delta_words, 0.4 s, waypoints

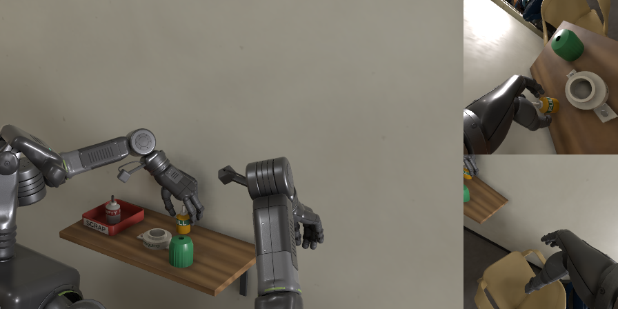R 130 734 1287, 0 100 0, 56 0 83, 96, tips 15 -12 123, 21 106 124, 4 106 125, -13 107 122, -28 104 102. L -92 916 1781, 16 96 25, -85 0 53, 50, tips 15 -14 124, 24 -80 126, 6 -79 125, -10 -40 66, -21 -39 59. Base. Camera 962, 1 38 92, 100 -4 0

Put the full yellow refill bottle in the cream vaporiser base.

R right 0 tipaway 0 L down 6 tipaway 0 close 1t500500500i500500500m500501500r500500500l500500499 B500501500
